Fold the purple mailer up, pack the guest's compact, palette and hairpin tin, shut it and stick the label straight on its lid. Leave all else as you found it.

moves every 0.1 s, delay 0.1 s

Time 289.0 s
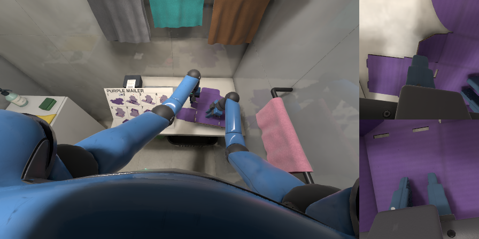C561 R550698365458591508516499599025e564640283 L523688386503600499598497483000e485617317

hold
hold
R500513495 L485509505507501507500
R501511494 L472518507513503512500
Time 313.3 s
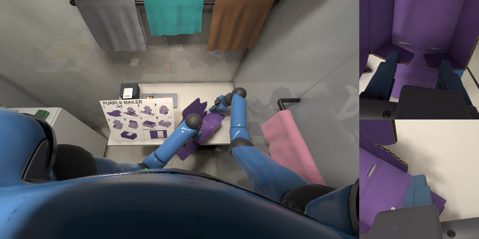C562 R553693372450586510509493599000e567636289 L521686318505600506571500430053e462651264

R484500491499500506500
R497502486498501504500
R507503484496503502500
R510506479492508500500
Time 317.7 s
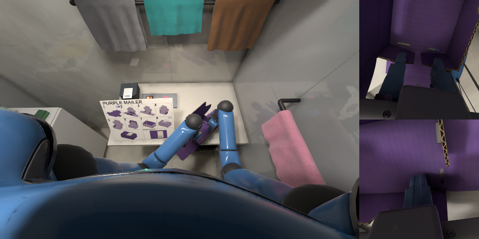C562 R552697336485598490570517570000e559648263 L522686318506600505571499429037e462651263

R505502519498500497500 L500516501499500501500
R510502525499500497500 L500517501
R516502526500500498500
R522502528502500498500
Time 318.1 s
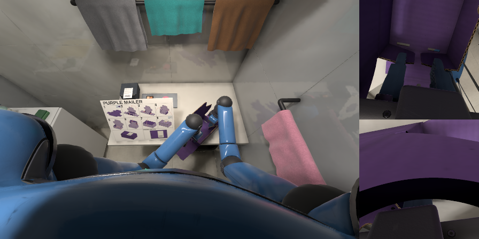C561 R556698345489599489570516569000e560645273 L522686318506600505571499429037e463651264

R526501530503500497500
R530499539504500496500
R532497547505500495500
R534496548505500495500
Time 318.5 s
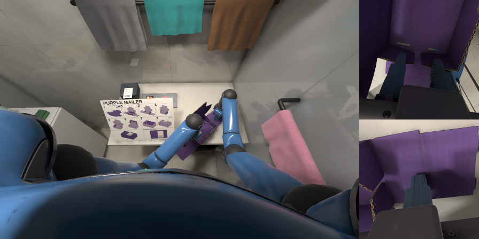C561 R566697359494600493571509570000e562641282 L522686318506600505571499429037e462651264

R534498543505500495500
R527501531504500496500
R517505518
R506511507501500499500
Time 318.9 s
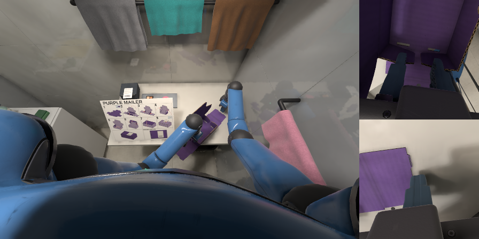C561 R579696374500600499571501570000e567631295 L522686318506600505571499429037e462651264

R498516500
R495512498
R496506498
R496503497
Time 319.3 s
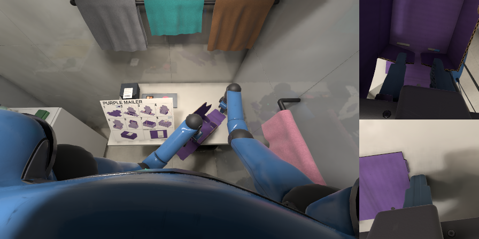C561 R578700373500600500571500570000e567631296 L522686318506600505571499429037e462651264

R495502496
R495500497
R495498496
R495492496
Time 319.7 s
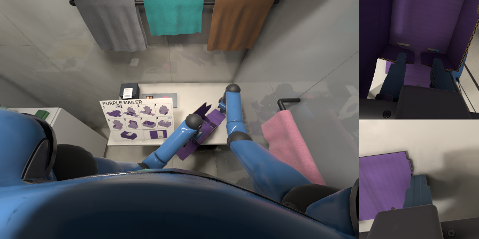C561 R577699372501600502571498570000e565633293 L522686318506600505571499429036e462651264

R493487494
R491485492
R489485490 L499516501
R487488488
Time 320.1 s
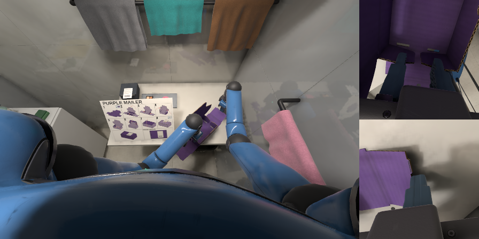C561 R575691370502600502571497570000e564635291 L522686318506600505571499429037e462651264

R488494489497500502500
R500509501495500505500
R513523514492500507500
R514527515491499509500
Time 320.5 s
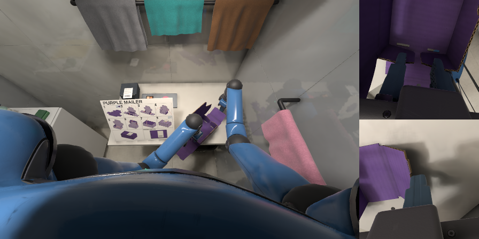C561 R576692372497600496571505570000e566631296 L522686319506600505571499429037e462651265

R508523510491500509500
R502515504491500509500
R494503494491500509500
R487492488491500509500
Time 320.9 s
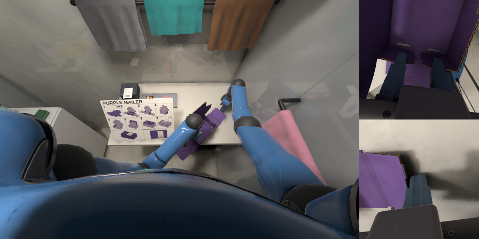C561 R576698372483597483569524568000e572619307 L522686318506600505571499429037e462651264

R485486486492500508500
R485488486493500506500
R492494492
hold
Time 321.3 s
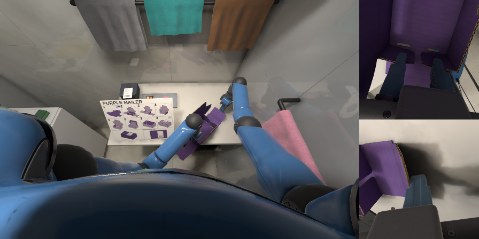C561 R571692367475594475567535566000e571620306 L522686319506600505571499429037e462651264

hold
hold
R494497509502504511540 L499517501
R488490515503507520540 L500517501
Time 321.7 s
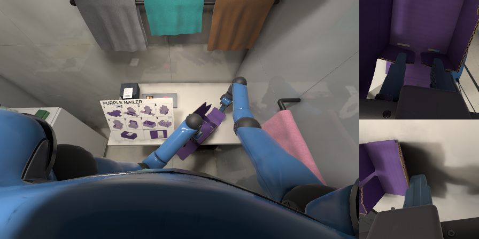C561 R571692367473593475566536565000e571621305 L522686318506600505571499429037e462651264

R489481508499505517540
R490476497495502510540
R486479489495502510540
R480485486497504513538
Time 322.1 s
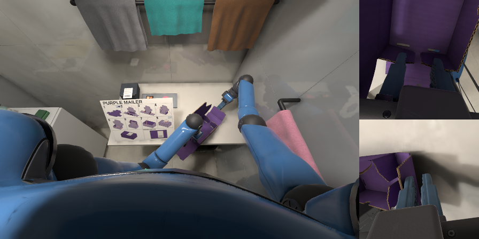C561 R565683368452584476561552560019e575619307 L522686318506600505571499429037e462651264

R474492483501509517500
R470500481506514520500
R468510480511519521500
R468516480516521519500
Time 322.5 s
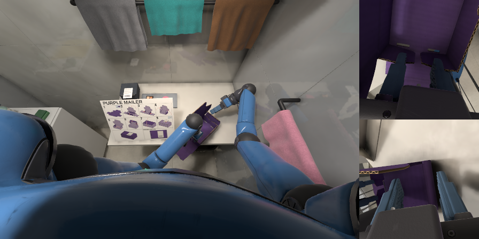C561 R552680358426567495555564554050e572637285 L522686319506600505571499430037e463651264

R476515485521516508500
R485513493525509495500
R492512498525504485500
R496513499523502479500
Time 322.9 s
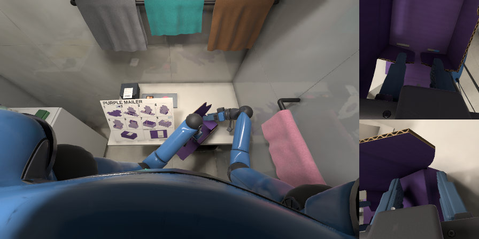C561 R544685353429564529564542564050e564649260 L522686319506600505571499430037e463651265

R498515499522501477500
R499517499520500479500
R502520500513500486500
R506522501506500493500
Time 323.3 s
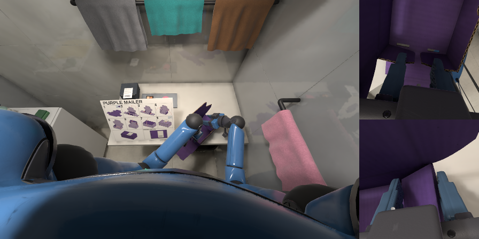C561 R543689352448570548571505570050e560651247 L522686319506600505571499430037e463651265

R505518501
hold
hold
R505504508500499500460
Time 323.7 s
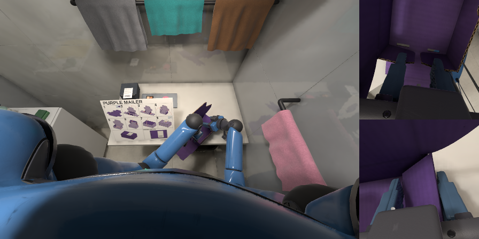C561 R545694351450571550571500570050e559652244 L522686319506600505571499430037e463651265

R509504512500499500490
R509504512500500500460
R508504512500500501460
R507503510501500501460
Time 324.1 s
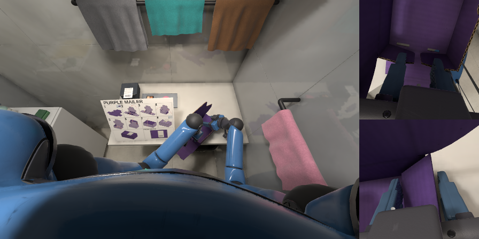C561 R546694353450572549570500571051e560651247 L523686320507600506571499430037e463651265

R506503509
hold
hold
R505502509501501501460
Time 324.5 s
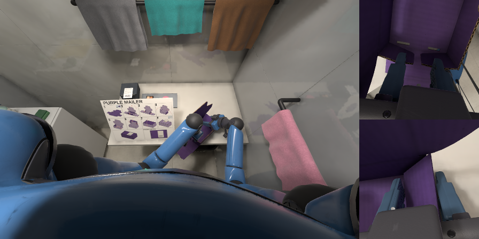C561 R547694354451572549571499571032e560651248 L523686319507600506571499430037e463651265

R501504505501500502490
R498504501501500502490
R497503499501500501492
R497503499500500500493
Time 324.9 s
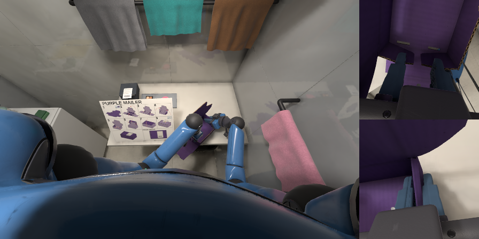C562 R547694355450571550571501571014e560651248 L522686318506600505571499430037e462651264

R497504499500500500493
R497504499500499500493
hold
R496503498
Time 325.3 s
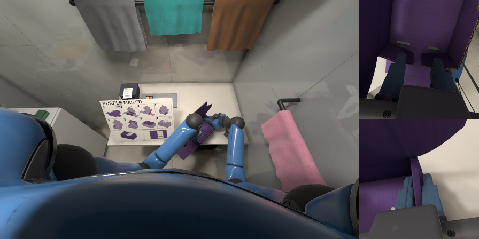C562 R547694355450571550571500571013e560651248 L522686318506600505571499430037e462651264

hold
hold
hold
hold
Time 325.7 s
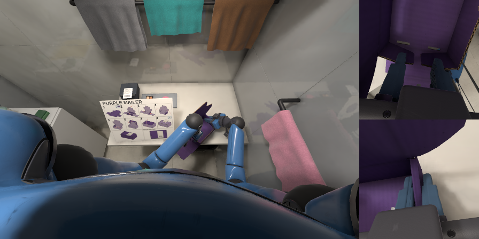C562 R547694355450571550571500571013e560651248 L522686318506600505571499430037e462651264

hold
hold
hold
hold
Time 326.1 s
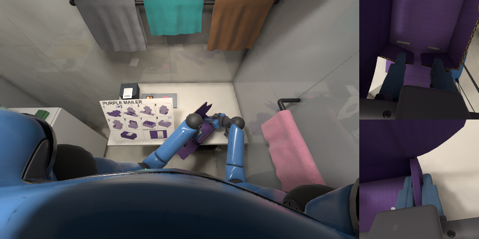C561 R547694355450571550571500571013e560651248 L522686318506600505571499430037e462651264

hold
hold
hold
R499509498499500500508
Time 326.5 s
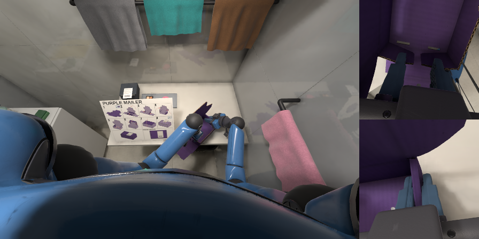C562 R547694355450571550571500571013e560651248 L522686318506600505571499430037e462651264

R501514498
R501518498
R501521497
R500519497499499501508
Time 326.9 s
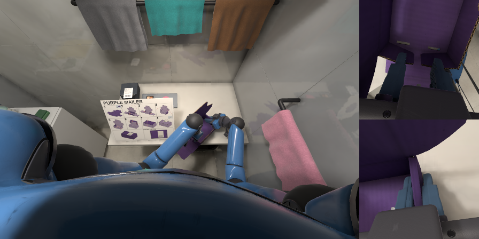C561 R549695356452572550571499570014e561651249 L523687319507600506571499430037e463651265

hold
R499514498
hold
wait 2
R500508499500500502490 L500501501503500497513
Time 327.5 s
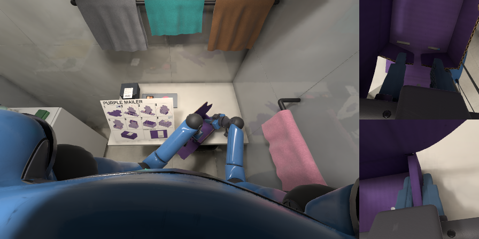C561 R549696355452573549571499570014e561651249 L523686319507600506571499430037e463651265

R500503501500500501500 L501485501507499492500
R500501501 L499474503508494489500
R501501502501500501500 L493472502505487489500
R504501505501501501500 L484482501501479491500
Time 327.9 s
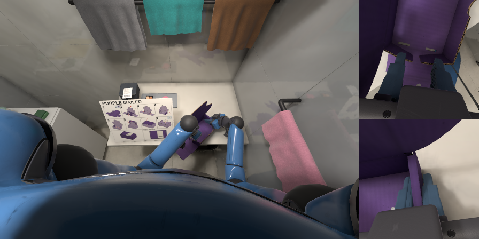C562 R548696354452573548571500570013e560651247 L521677318519597516577495437048e456651258

R508502509500503501500 L477492502496473493500
R512502513499504501500 L474498504494470493500
R514502515498505503500 L474500504493469493500
R514502516497505505500 L474502502493468493500
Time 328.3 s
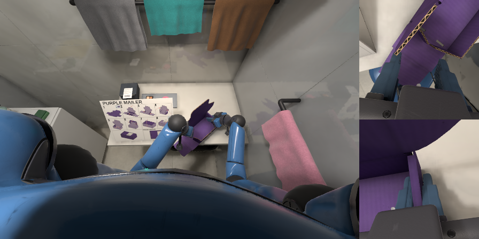C562 R552696358454573550574502567013e561651251 L512675319522596518594484471050e452652254

R514502515496505505500 L474504499493467493500
R515502515495505507500 L475507496494467494500
R515502516494505509500 L477510494495468494500
R515502516493505510500 L478513493495468494500
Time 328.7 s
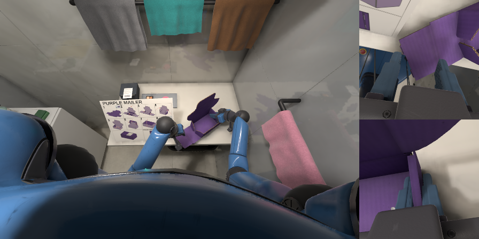C562 R558696365451573548579514560013e564649259 L500677318523595520594473521050e447651247

R514502515494504510500 L480516493496469493500
R509502509496502507500 L491522498500481492500
L504526504505493490500
R501502500501500500500 L512521510507498492500
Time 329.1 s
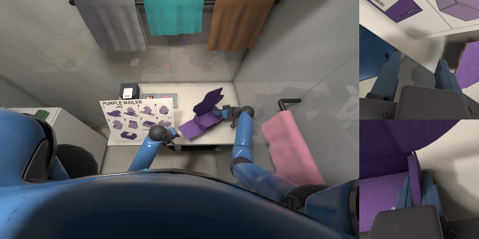C562 R563696370445571544579528554013e569646268 L494685316526593526577464553050e441649235

R500502500503500498500 L515512515508499496500
R499502500506500493500 L515502520511497500500
R498502499509500488500 L516493522514494502500
R495502497510499488500 L521484524517492502500
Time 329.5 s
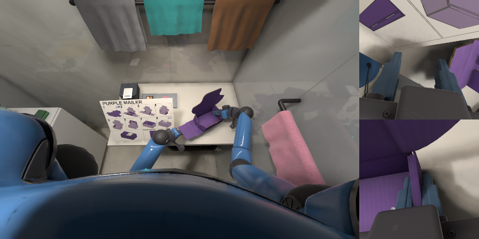C562 R563696370452573549582517555013e568646266 L500689323528587540573453550050e439649234

R495502497509499489500 L525480523518491501500
R497502498506499493500 L524479522518490500500
R498502499504499496500 L522481521518489500500
L525489522517489501500
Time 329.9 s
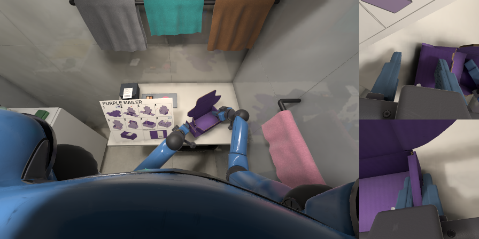C562 R562696369461573556583501556013e564649260 L511679334518571568566440545050e440651244

L528498524516489502500
L531507526514488504500
L531514525511489507500
L524513518501494514500
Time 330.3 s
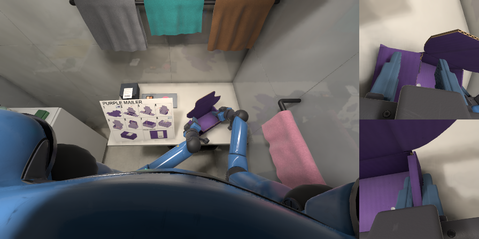C562 R562696369463574556583499556013e564649259 L524682345500555583563435543050e455652256

L515511510489498520500
L509516508483500523500
L507520507481501524500
L504516506481501525500
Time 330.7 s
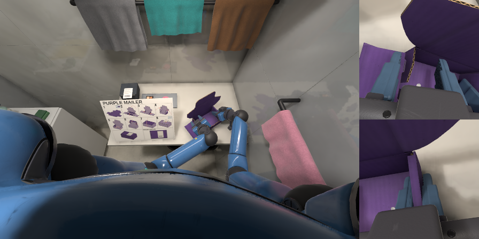C562 R562696369462574556583500556013e564649259 L529686348477567571579469554050e473648266

L502514501483500523500
L501516497489500515500
L500518494494500507500
L499513496
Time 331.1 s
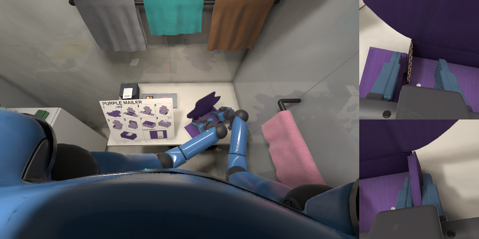C562 R562696369462574556583500556013e564649259 L529692348461570559583499556050e483644272

L500505499
hold
hold
L500501500500500500500
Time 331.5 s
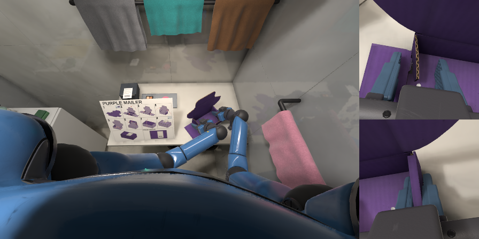C562 R562696369462574556583500556013e564649259 L529694347460571558583500556050e484643273

L504500499495501497500
L512498498485501490500
L518496498481501487500
L520496499482501488500
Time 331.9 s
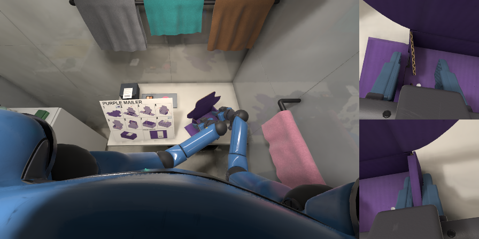C562 R562696369462573556582500557013e564649259 L532693347468582548583500556050e484643274

L516493499486500491500
L509484499491500493500
L500474496495500494500
L492467494498500492500
